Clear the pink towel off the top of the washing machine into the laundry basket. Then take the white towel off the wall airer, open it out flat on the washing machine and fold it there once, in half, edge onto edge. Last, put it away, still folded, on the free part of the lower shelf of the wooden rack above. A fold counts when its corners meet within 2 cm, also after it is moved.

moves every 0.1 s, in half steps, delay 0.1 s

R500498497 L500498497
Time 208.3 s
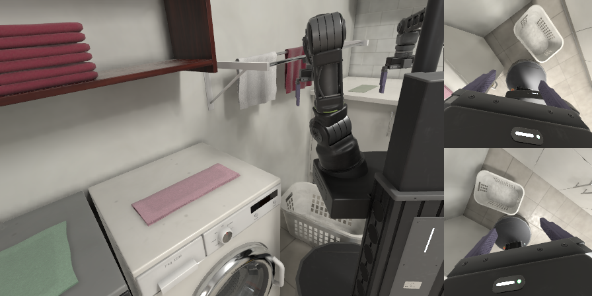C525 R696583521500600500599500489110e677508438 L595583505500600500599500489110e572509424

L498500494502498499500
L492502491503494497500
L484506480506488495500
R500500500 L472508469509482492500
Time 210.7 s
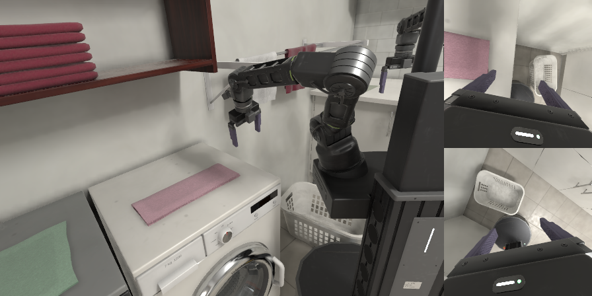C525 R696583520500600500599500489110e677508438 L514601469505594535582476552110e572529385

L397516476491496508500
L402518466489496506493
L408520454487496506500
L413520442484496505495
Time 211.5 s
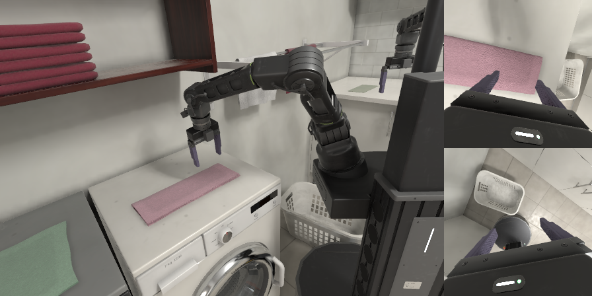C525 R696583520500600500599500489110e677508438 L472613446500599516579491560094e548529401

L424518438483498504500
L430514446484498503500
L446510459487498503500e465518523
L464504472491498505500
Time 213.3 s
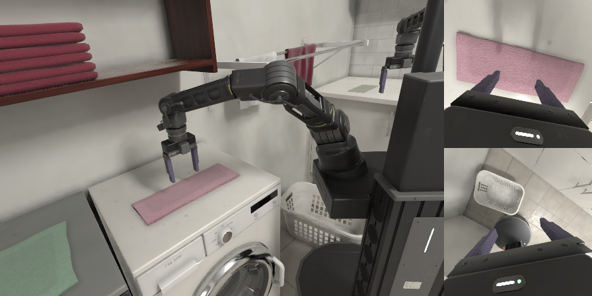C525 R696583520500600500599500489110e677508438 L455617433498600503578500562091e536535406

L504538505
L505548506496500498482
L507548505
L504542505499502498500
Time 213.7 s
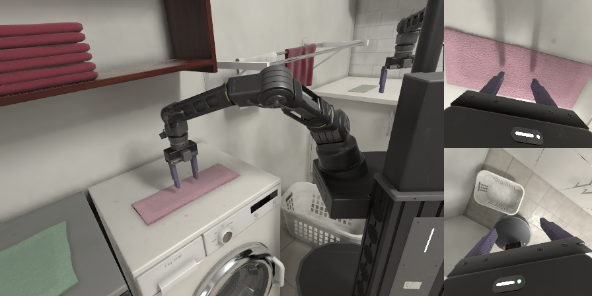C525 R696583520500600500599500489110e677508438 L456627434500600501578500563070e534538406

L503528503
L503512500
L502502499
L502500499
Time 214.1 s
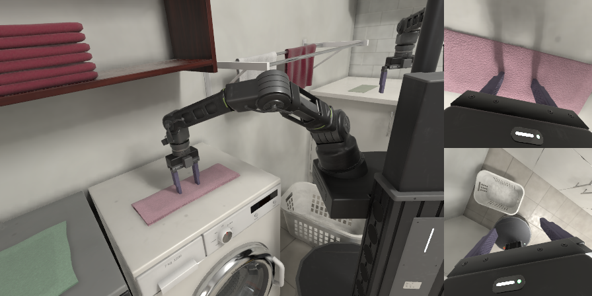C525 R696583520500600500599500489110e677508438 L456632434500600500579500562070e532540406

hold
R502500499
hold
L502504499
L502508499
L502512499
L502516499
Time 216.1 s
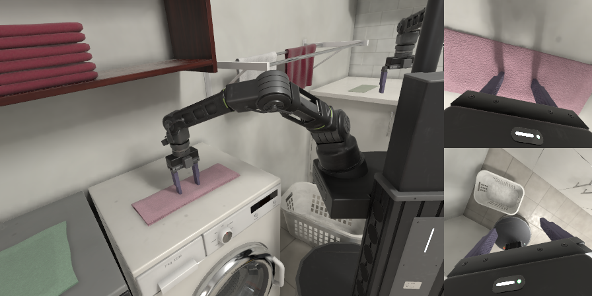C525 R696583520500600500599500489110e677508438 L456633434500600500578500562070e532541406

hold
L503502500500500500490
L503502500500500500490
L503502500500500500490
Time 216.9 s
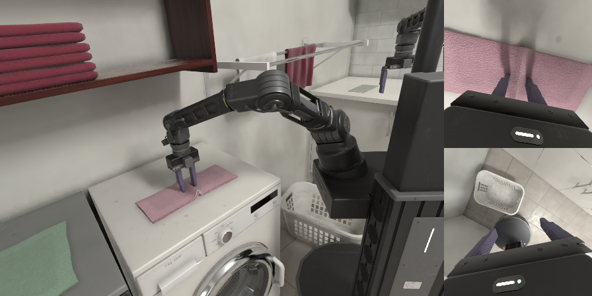C525 R696583520500600500599500489110e677508438 L456633434500600500578500562037e532541406

L503502500500500500490
L503502500500500500490
L501502502500500500490
L503502500500500500490
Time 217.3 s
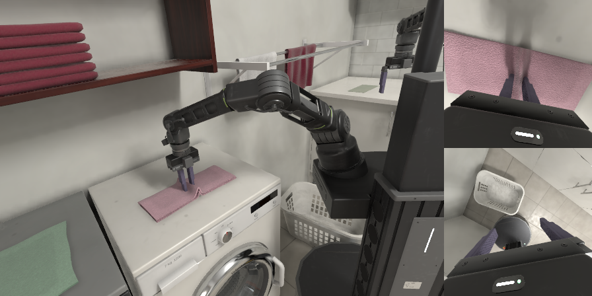C525 R696583520500600500599500489110e677508438 L456632434500600500578500562019e532540406

L503502500500500500491
L502504499500500500493
L502504499502500499494
L503502500502500499494
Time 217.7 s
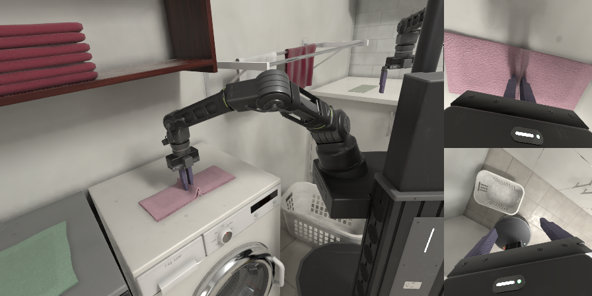C525 R696583520500600500599500489110e677508438 L456632434500600500578500562011e532540406

L503504500500500500494
L503504500500500500495
hold
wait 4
L505492503504498502500
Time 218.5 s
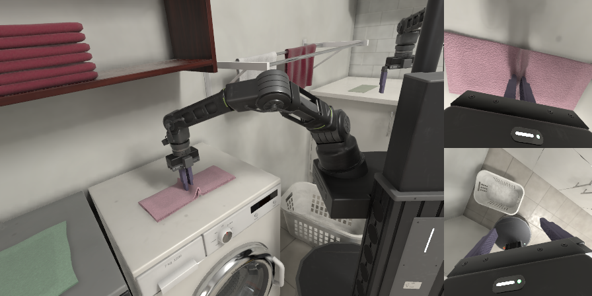C525 R696583520500600500599500489110e677508438 L456632434500600499579500562011e532540406

L510480510505498503500
L520460515507498505500
L528440521511496507500
L536426528513496510500
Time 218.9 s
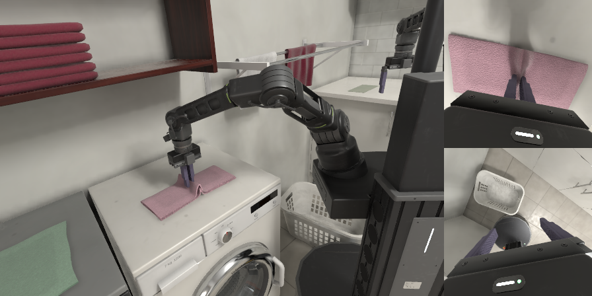C525 R696583520500600500599500489110e677508438 L458628436497600502578501563010e536536406

L545424533515496509500
L559434537517498505500
L570446538517502499500
L581458539519506495500e553496457
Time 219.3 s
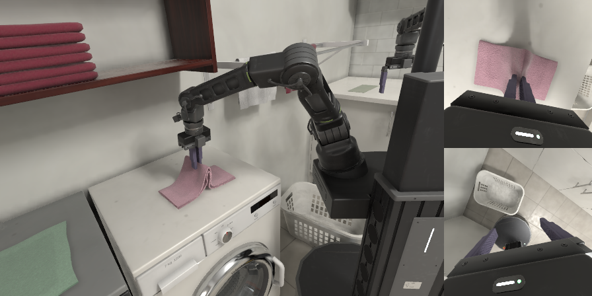C525 R696583520500600500599500489110e677508438 L468613443490599513577499564010e551525404

L589468543519508492500e549508449
L595472544520508489500
L598472544520510489500
L598472544520512489500
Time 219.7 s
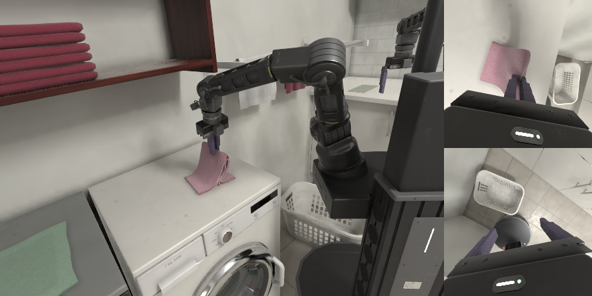C525 R696583520500600500599500489110e677508438 L486605452495597526580488559010e563525395

L596474545520512489500
L596474545520510489500
L598472544520510489500
L597472542522512489500
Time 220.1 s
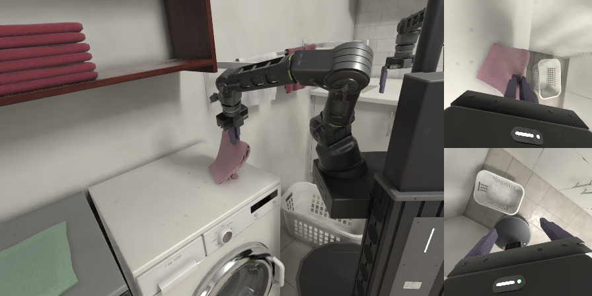C525 R696583520500600500599500489110e677508438 L507599462503592538582476551010e573528386

L594472542521512491500e527538460
L586474538518510490500
L573478533515510490500
L552484522512508493500
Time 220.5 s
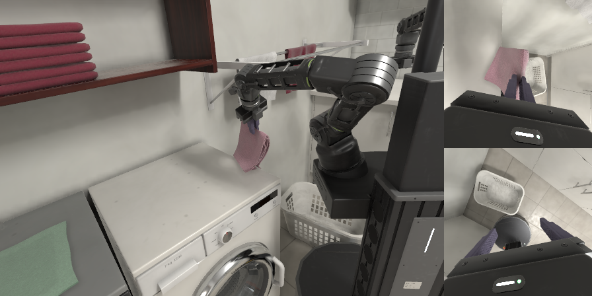C525 R696583520500600500599500489110e677508438 L527594471511586550584465541010e581534379

L531490513
L515494506505502496500
L505496503503502497500
hold
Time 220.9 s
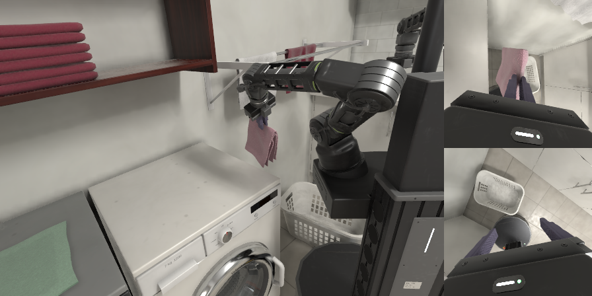C525 R696583520500600500599500489110e677508438 L535592474516583554584460537010e583537377

hold
hold
hold
hold
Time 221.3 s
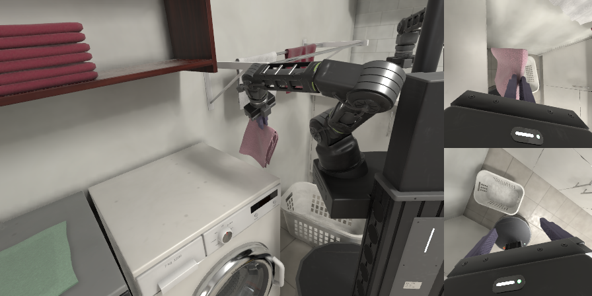C525 R696583520500600500599500489110e677508438 L535592475516582554584460536010e582537377

L501502502
hold
hold
L502498499
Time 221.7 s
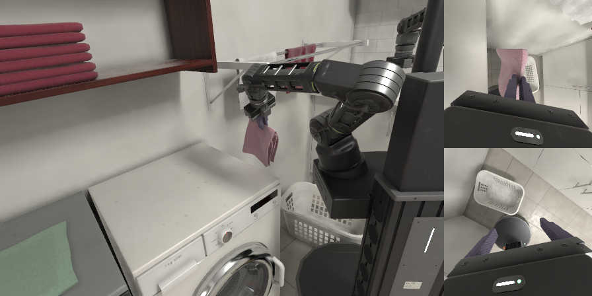C525 R696583520500600500599500489110e677508438 L535592475516582554584460536010e582537377

hold
hold
hold
hold
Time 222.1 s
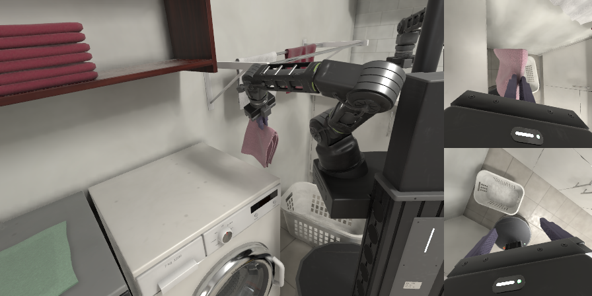C525 R696583520500600500599500489110e677508438 L535592475516582554584460536010e582537377

hold
hold
hold
hold
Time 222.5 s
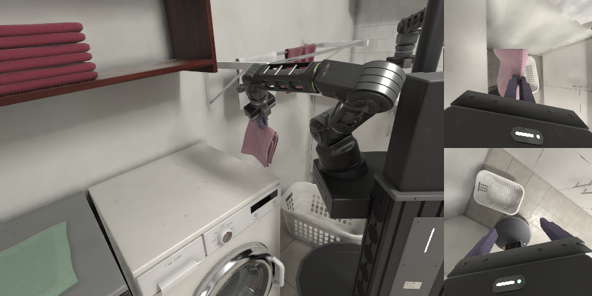C525 R696583520500600500599500489110e677508438 L535592475516582554584460536010e582537377

hold
hold
hold
R500504500 L500502500
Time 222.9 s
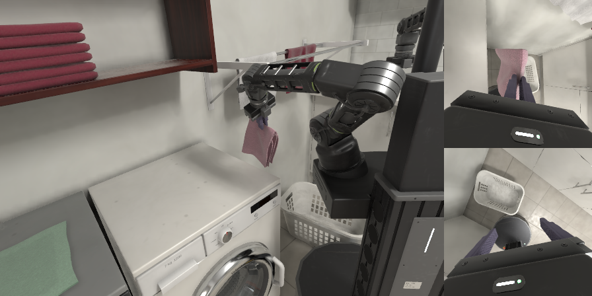C525 R696583520500600500599500489110e677508438 L535592475516582554584460536010e582537377

R500512500e500512500 L500510500e499516498
R502524499e500526500 L503524500e499530498
R503534500e500536500 L503534500e500540497
R501542502e500540500 L500542500e499542498
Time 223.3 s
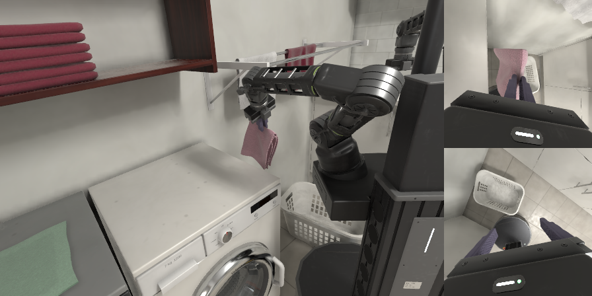C525 R696587520500600500599500489110e677513438 L535596475516582554584460536010e582543376

R500552500e500542500 L500550500e499544498
R500548500e500542500 L503546500e499544498
R501542502e500540500 L503542500e499542498
R503538500e500540500 L500538500e500540500
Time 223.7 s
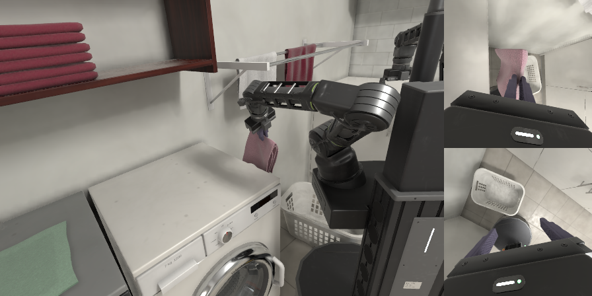C525 R696597520500600500599500489110e677520439 L535606475516582554584460536010e582550376

R502538499e500540500 L500536500e500542500
R500538500e500540500 L502538499e499542498
R500540500e500540500 L500538500e499542498
R500540500e500540500 L501538502e499542498
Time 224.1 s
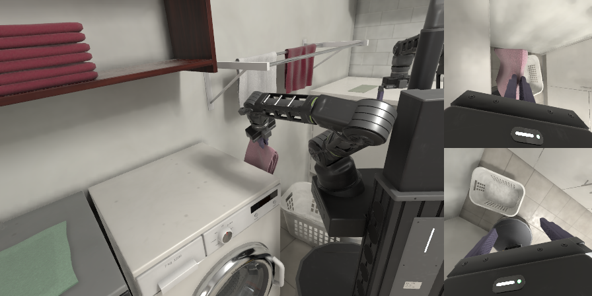C525 R696606520500600500599500489110e677529439 L535615475516582554584460536010e582559376

R502538499e500540500 L501538502e500542500
R503540500e500540500 L502540499e500542500
R501540502e500540500 L502538499e499542498
R500540500e500540500 L500538500e499542498
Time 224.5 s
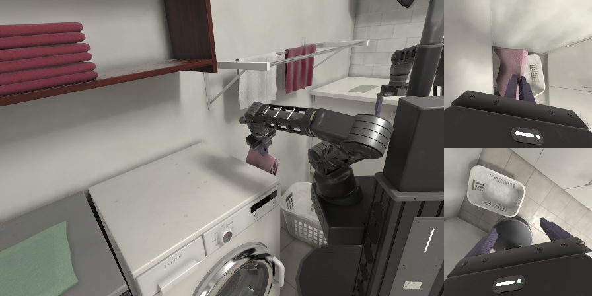C525 R696615520500600500599500489110e677538438 L535624475516582554584460536010e582568376

R500538500e500540500 L500538500e500542500
R502534499e500540500 L501534502e500542500
R502526499e502540499 L503526500e500540500
R500516500e500526500 L502514499e500526500
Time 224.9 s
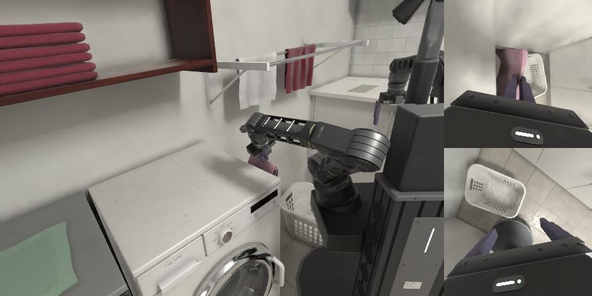C525 R696624520500600500599500489110e677549438 L535633475516583554584460536010e582579377

hold
hold
hold
hold
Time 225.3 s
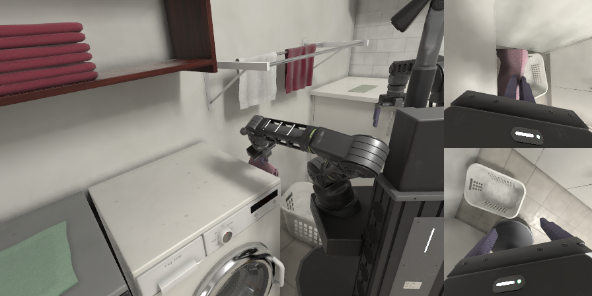C525 R696625520500600500599500489110e677550438 L535634475516582554584460536010e582580377

hold
hold
hold
hold
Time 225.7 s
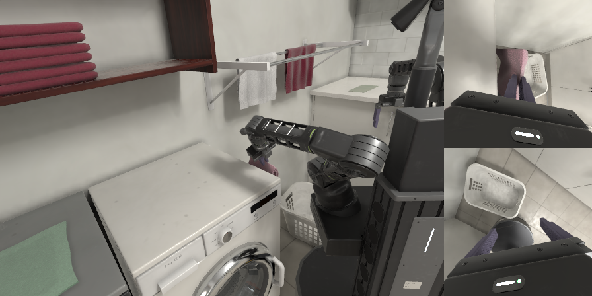C525 R696625520500600500599500489110e677550438 L535634475516582554584460536010e582580377

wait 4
L510500510500506500500
L522500521500510503500
L538498534498516504500
L554496547497524503500
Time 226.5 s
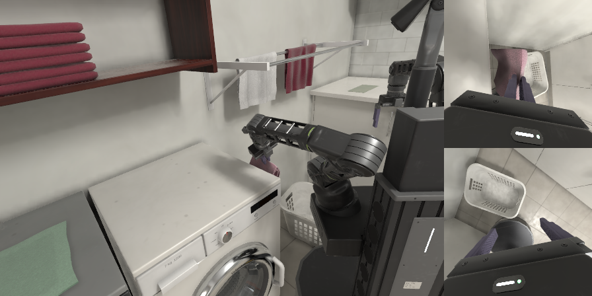C525 R696625520500600500599500489110e677550438 L539634478517583553586461532010e581579377

L568496561495532504500
L574496569495534507500
L577496569495534509500
L578496570495536507500
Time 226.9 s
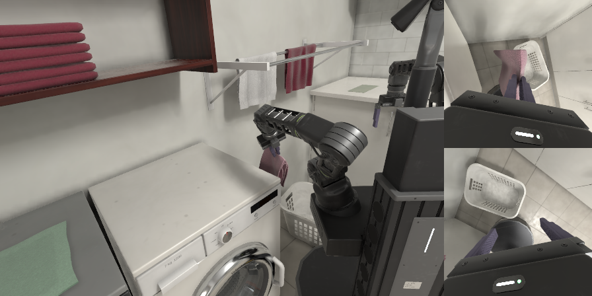C525 R696625520500600500599500489110e677550438 L556634493525587542594468511010e569572387

L577496572495536507500
L575496570495536507500
L577494569495534507500
L577494569495534507500
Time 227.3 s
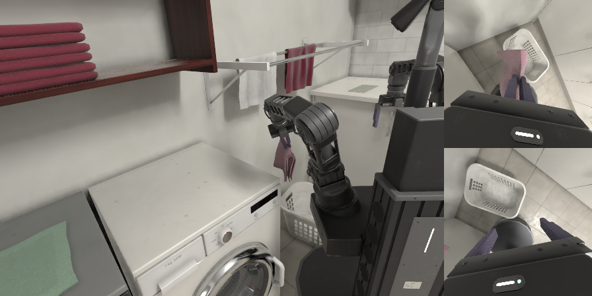C525 R696625520500600500599500489110e677550438 L571633507530590530595472490010e561564400

L575498570495534507500
L573502567497534505500
L565518558498528504500
L556536550499520506500
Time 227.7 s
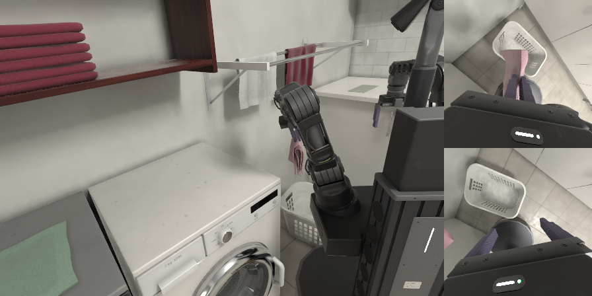C525 R696625520500600500599500489110e677550438 L587634522532593518591475467010e557556424

L546560540501510504500
L538580531503504503500
L533590525
L531594522504500502500
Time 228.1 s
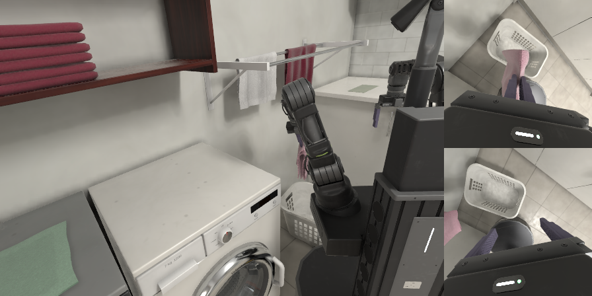C525 R696625520500600500599500489110e677550438 L598652531530594515589478461010e561554445

L528596521504498502500
L528598521504498502500
L528598521505498503500
L528598521
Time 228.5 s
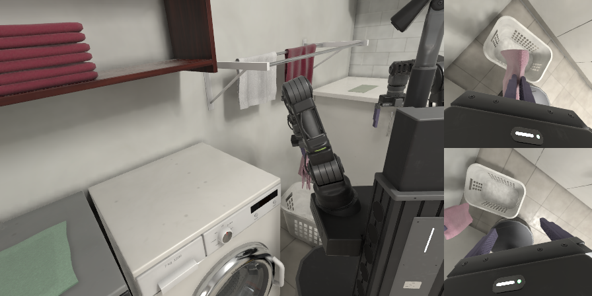C525 R696625521500600500599500489110e677550438 L606674536528594517590480462009e565556462

L529596523504498502500
L529596523506498501500
L529596523507498502500
L529596523505498503500
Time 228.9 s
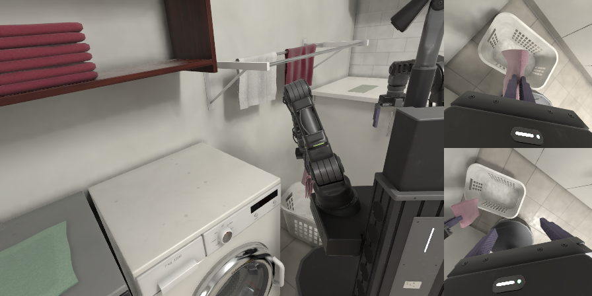C525 R696625521500600500599500489110e677550438 L612693540528594519591481463009e570562477

L529596523
L529596523504498502500
L527596524505496503500
L527596524
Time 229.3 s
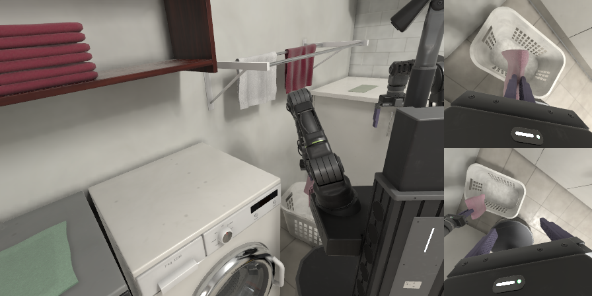C525 R696625521500600500599500489110e677550438 L620718546526594521592483464009e581578499

L529596523504498502500
L529596523504498502500
L527596524505498503500
L527596524505498503500
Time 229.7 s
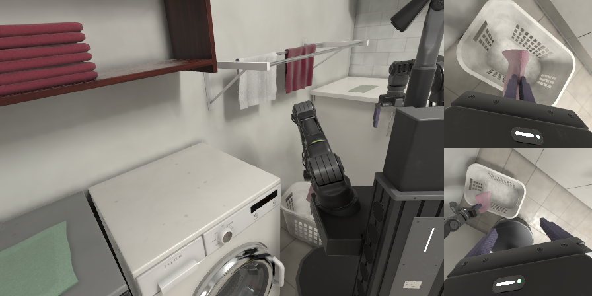C525 R696625520500600500599500489110e677550438 L626737550525594522592484465009e588592508

L529596523
L527596524503496503500
L527596524504496505500
L527594524505498503500
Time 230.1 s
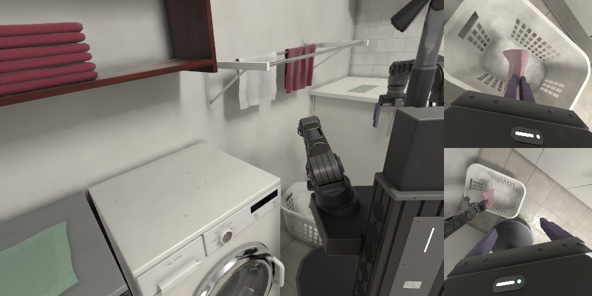C525 R696625521500600500599500489110e677550438 L634759555523594524593486466009e597613514

L527594524505498503500
L527594524
L525586524504498502500
L519572520504498502500
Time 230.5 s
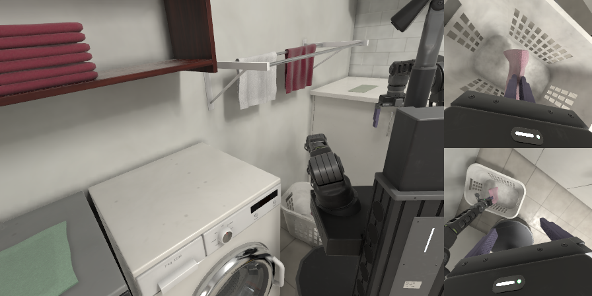C525 R696625520500600500599500489110e677550438 L641780560521594526594488467009e607636513

L513550515504498502500
L508530509
L502512506
hold
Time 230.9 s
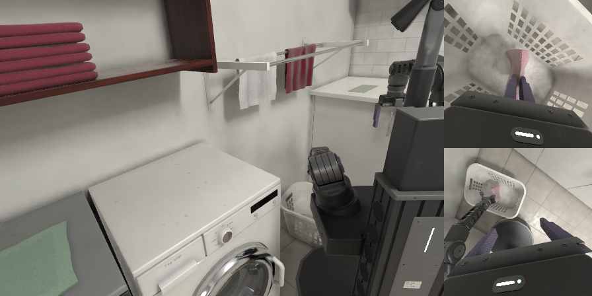C525 R696625520500600500599500489110e677550438 L644791563520594527594489467009e610652508

hold
L497498500501498502500
hold
L500498500500500503500
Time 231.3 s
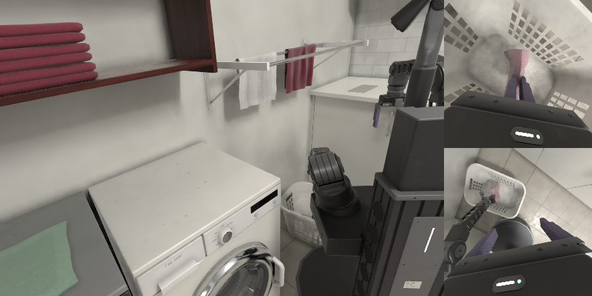C525 R696625520500600500599500489110e677550438 L644791563520594528594490468009e611653508

L500498500
hold
hold
hold
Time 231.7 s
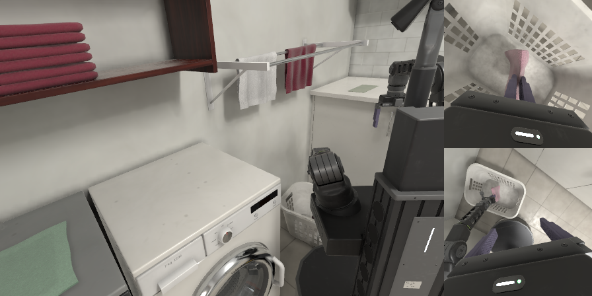C525 R696625520500600500599500489110e677550438 L644791563519594527594490468009e611653507

hold
L497496500
hold
hold
hold
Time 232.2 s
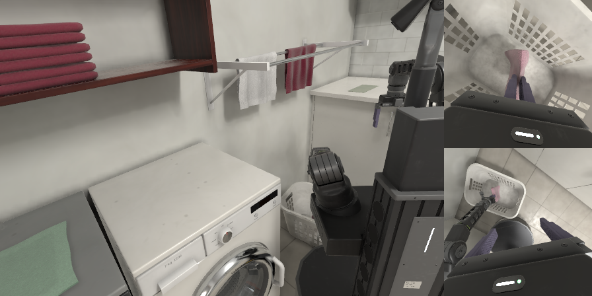C525 R696625520500600500599500489110e677550438 L643791563519594527594490468009e611652507

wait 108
L500500500500500500530
hold
hold
hold
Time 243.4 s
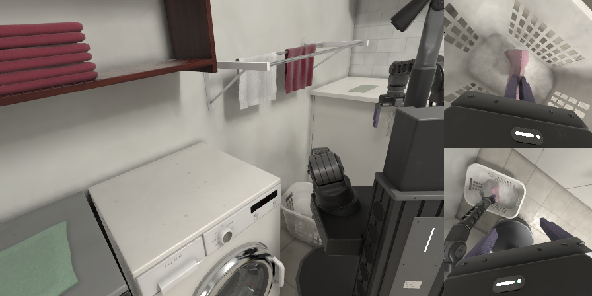C525 R696625520500600500599500489110e677550438 L643791563519594527594490468015e611653507

hold
hold
hold
hold
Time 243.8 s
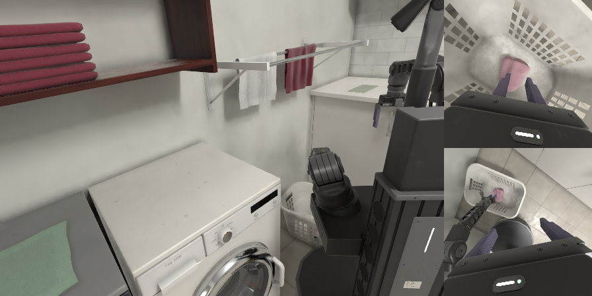C525 R696625520500600500599500489110e677550438 L643791563519594527594490468039e611653507

hold
hold
hold
hold
